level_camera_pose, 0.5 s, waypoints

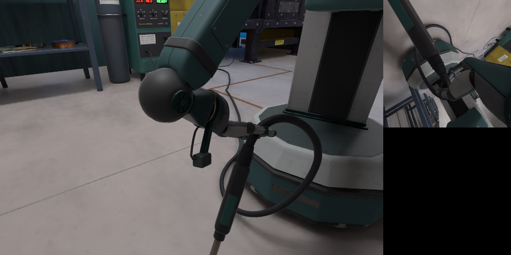R 145 208 392, 98 19 7, -16 52 84, 17, tips 20 27 125, 21 41 115, 4 78 125. Base. Camera 610, -1 45 89, 100 2 0
R536552348598519507484552584017t500500500i500500500m500500500 B500500500

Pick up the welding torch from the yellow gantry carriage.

R536555348598520506484551584016t500501500i500499499
